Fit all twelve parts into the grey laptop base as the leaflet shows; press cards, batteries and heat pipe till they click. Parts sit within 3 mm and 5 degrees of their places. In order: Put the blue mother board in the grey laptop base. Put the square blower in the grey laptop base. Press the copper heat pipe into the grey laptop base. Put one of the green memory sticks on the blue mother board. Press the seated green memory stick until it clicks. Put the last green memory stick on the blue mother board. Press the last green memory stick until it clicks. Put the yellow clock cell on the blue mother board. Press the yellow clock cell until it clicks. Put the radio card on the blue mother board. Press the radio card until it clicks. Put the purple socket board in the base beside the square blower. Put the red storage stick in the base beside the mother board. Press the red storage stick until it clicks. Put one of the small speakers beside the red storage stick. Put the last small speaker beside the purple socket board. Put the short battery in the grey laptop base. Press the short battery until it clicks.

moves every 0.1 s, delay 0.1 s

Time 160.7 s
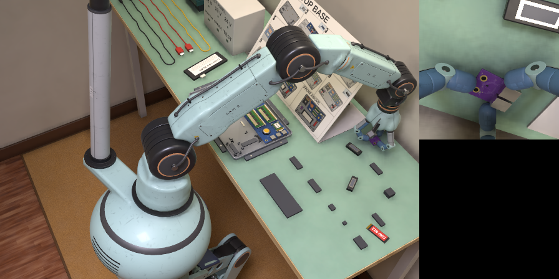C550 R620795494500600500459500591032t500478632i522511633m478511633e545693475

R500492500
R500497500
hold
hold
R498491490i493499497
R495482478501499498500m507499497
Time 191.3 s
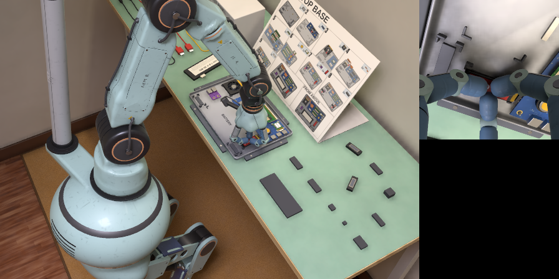C550 R526793492499600500591501541005t500489633i509506633m490505633e475660480

hold
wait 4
R501501499501500499500
R501502499
R501503499
R500504500
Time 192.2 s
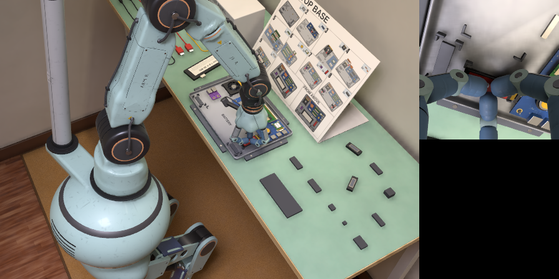C550 R527793492500600501591499541005t500489633i509506633m490505633e475660479

R500500500
Rt500501500m501501500
hold
hold
hold
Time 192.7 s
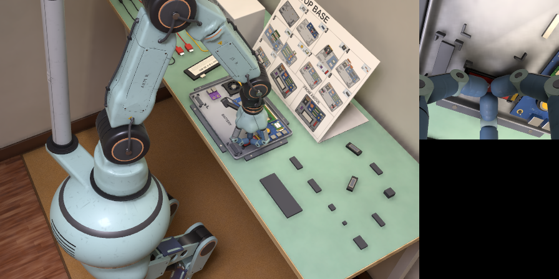C550 R527793491500600501591499541005t500490633i509506633m491505633e476660479

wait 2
R500501500
R500502500500501500500i500499500
R500502501500505500500t500499500
R500502501499508500500i500499500
R499502501499506500500m499500500
hold
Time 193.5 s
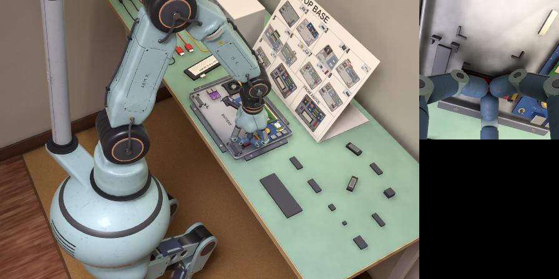C550 R527793492501600500594500534004t500490632i509504632m491505632e476660480

R500499500i501501500
R500496500
hold
hold
hold
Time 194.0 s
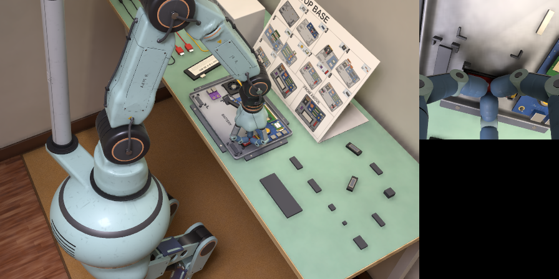C550 R526792492500600500594500534005t500489632i509505632m491505632e475660479

hold
hold
R498496499500498500500t500494500i505503500m495503500
R497493498500495500500t500486500i512507500m488507500
R496494497500491500500
R495498497500488500500
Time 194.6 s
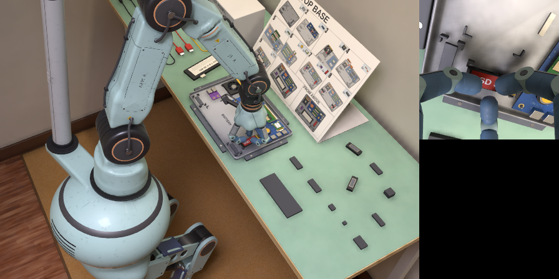C550 R526790491501600500592500538021t500481633i516509632m484509632e473659479

R495500497500488500500
R496502497500490500500
R497503498500493501500
R498504499
R500503500500499500500
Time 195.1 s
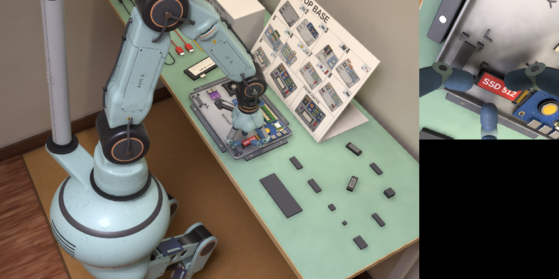C550 R523791490500600500584500554033t500475632i521512632m479512632e472659478

R500501500
hold
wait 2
R500501500
R501503500
R501504500
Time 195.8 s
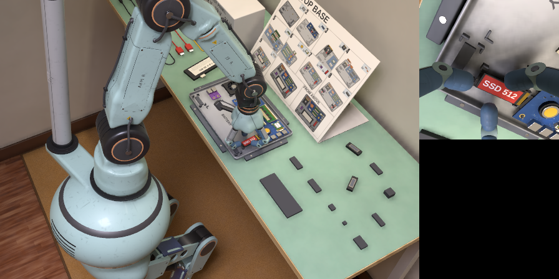C550 R523792490500600500584500554033t500475632i521512632m479512632e472659478

R501504500
R500504500
R500504500
R500503500
hold
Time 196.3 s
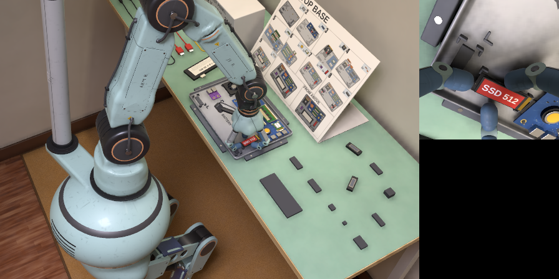C550 R524794490500600500584500554033t500475632i521512632m479512632e474660479

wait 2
Rt500506500i496498500m504498500
hold
Ri496498500m504498500
Rt500499499i496498500m504497500
Rt500498499i496498500m504497500
